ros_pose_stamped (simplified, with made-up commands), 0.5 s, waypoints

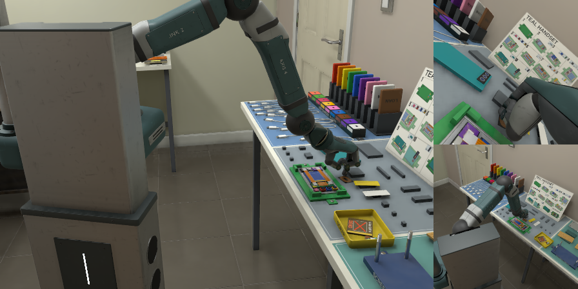R 330 -568 13, 13 -17 -98, 33 -92 20, 0, tips 21 44 80, 18 46 123, 6 44 75. Base. Camera -829 -454 573, 90 21 -38, 21 -98 -3
pose: {position: {x: 0.3298, y: -0.5684, z: 0.0133}, orientation: {x: 0.979, y: 0.176, z: 0.048, w: 0.093}}
gripper: {position: 0.0000}
thumb: {thumb_x: 0.0213, thumb_y: 0.0443, thumb_z: 0.0805}
index: {index_x: 0.0175, index_y: 0.0465, index_z: 0.1233}
middle: {middle_x: 0.0060, middle_y: 0.0437, middle_z: 0.0748}
base: {forward: 0.0000, left: 0.0000, turn_left: 0.000}

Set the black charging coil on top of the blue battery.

pose: {position: {x: 0.3178, y: -0.5745, z: 0.0188}, orientation: {x: 0.981, y: 0.165, z: 0.045, w: 0.094}}
thumb: {thumb_x: 0.0217, thumb_y: 0.0438, thumb_z: 0.0812}
index: {index_x: 0.0186, index_y: 0.0411, index_z: 0.1214}
middle: {middle_x: 0.0063, middle_y: 0.0435, middle_z: 0.0755}
